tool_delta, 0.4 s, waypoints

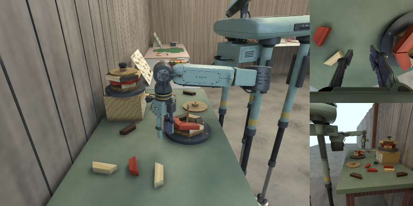R 21 428 654, 0 100 0, 63 -1 77, 47. Base. Camera 531, -2 42 91, 100 4 0

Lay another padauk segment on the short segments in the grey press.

R525400524501500550500 B500500500
